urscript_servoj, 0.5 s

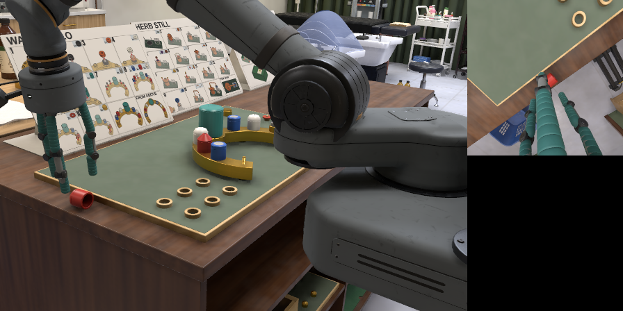R joints -43 35 49 71 -29 71 77, 634 137 63, 2 -14 -99, -99 -11 0, 64. Torso joints 704. Base. Camera -75 668 426, 52 -78 -35, -82 -57 4
servoj([-0.7546, 0.6042, 0.8602, 1.2337, -0.5009, 1.2437, 1.3413])
rq_move(127)
set_torso([0.704])
set_base([0.000, 0.000, 0.0000])

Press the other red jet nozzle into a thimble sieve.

servoj([-0.7763, 0.6389, 0.8981, 1.2716, -0.4763, 1.1494, 1.3721])
